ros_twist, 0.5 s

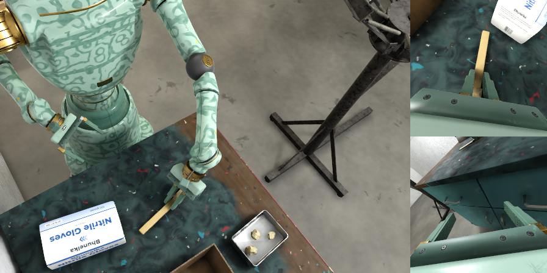R 296 -145 742, 75 48 -46, 43 -88 -22, 110. L 645 -34 802, 12 -63 -77, -98 -20 1, 19. Camera 939 -266 1871, -35 37 -86, 58 81 12

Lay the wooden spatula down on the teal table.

right_twist: {linear: {x: 0.000, y: 0.000, z: 0.000}, angular: {x: 0.00, y: 0.00, z: 0.00}}
right_gripper: {position: 0.110}
left_twist: {linear: {x: -0.002, y: 0.000, z: -0.013}, angular: {x: 0.00, y: 0.00, z: 0.00}}
left_gripper: {position: 0.000}
